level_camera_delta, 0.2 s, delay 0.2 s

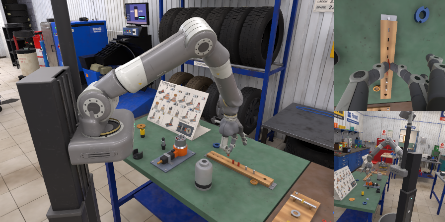R 295 658 1006, 7 100 7, 71 -10 70, 0, tips 0 -11 176, 30 99 175, 0 9 178, -30 97 175. Base. Camera 752, -1 40 91, 100 2 0

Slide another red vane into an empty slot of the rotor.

R496489502500496500501t500510496i500498501m500484493r500498501 B500500500
